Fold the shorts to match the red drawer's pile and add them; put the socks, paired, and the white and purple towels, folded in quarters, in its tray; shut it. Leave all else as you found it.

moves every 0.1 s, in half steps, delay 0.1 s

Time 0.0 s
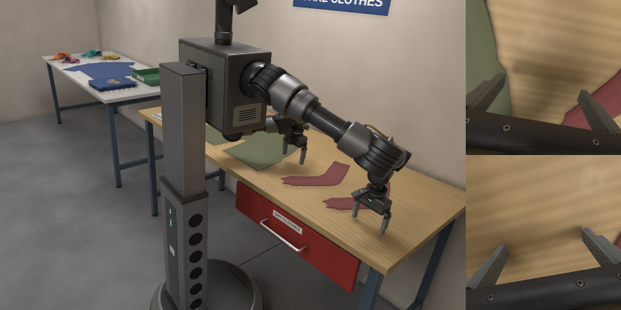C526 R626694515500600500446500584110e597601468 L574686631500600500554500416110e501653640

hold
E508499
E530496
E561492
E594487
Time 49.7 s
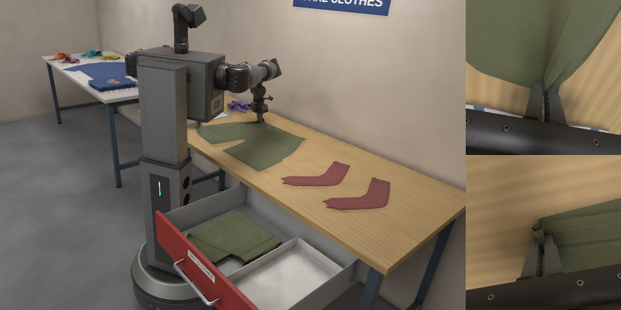C526 R546696775514598511562500421006e547599714 L451696746500600500421500439006e405598773

L500506503500500500490
hold
hold
hold
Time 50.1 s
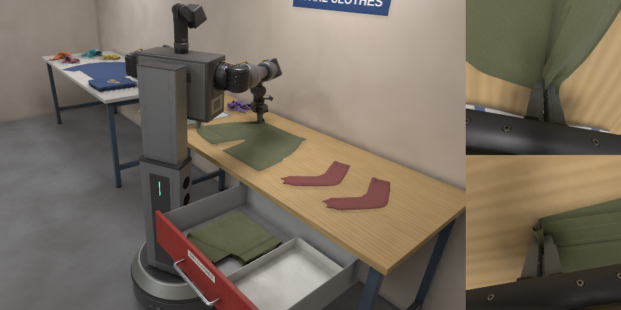C526 R546696775514598511562500421005e548599714 L451696746501600500421501439004e405598773

hold
R504502498 L500500500
R503496497 L501494499
R503492497 L504488496e510486498
R503486497 L504482493e513476498
R503480497 L505476491e510480498
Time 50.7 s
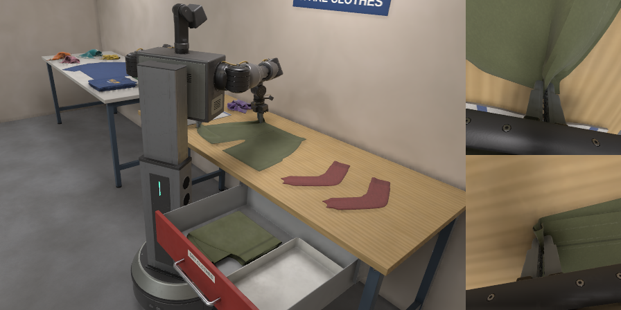C526 R546695774514598511561500421005e549598714 L452695746500600500421500439004e405597773

R501478496 L507472490e510482498
R504474493 L509468487497500503500
R508474488503500500500 L513466482496500504500
R513468482504500501500 L519458476496500507500
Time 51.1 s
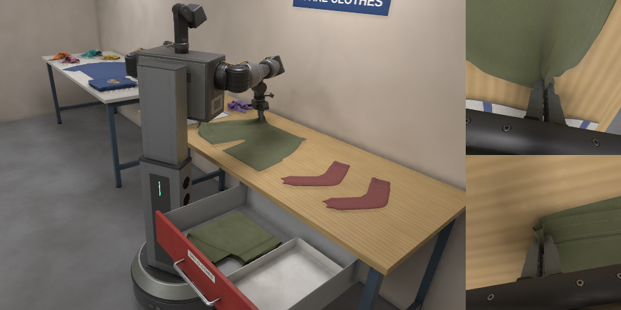C526 R546690773514598511562500421005e551595713 L453689743499600499421499438004e408592772

R516464477504500501500 L524452470496502507500
R518462471504500501500 L527448468495502506500e539452484
R520464466506500500500 L528450463495500506500e543438479
R520468466 L528454463495500506500e543442477
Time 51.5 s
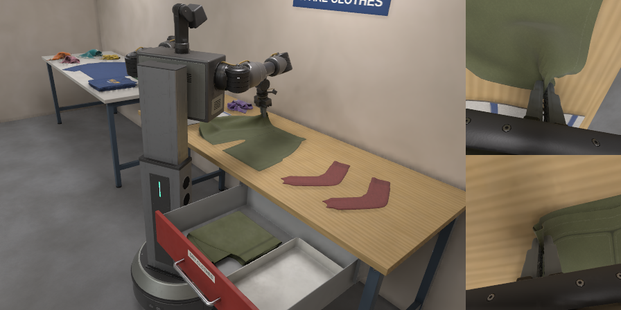C526 R550683768514598515561503421005e559589707 L458679737495600496421494439004e415584770

R520474466503500500500e535470467 L529458462495500506500
R521478468504502498500e535478467 L531464463495500506500
R521482468506502500500e538486464 L531470463495500506500
R521484468506500500500e536484463 L531472463495500506500
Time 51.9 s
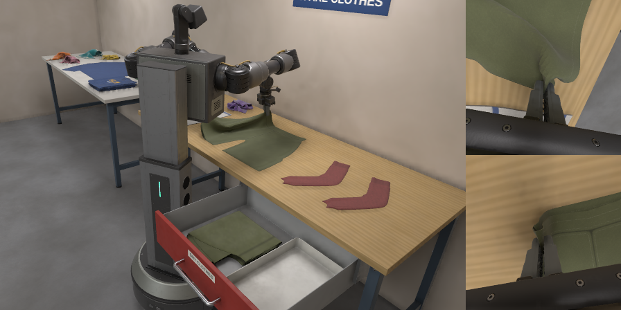C526 R554677760515597519561506421005e569584698 L465670728490599493421488439004e425574763

R522486466506500500500e536486460 L532472459495500506500
R522484463506500500500 L532472459495500506500
R522486463506500500500 L533474457495500506500
R522486463506500500500 L535476456495500506500
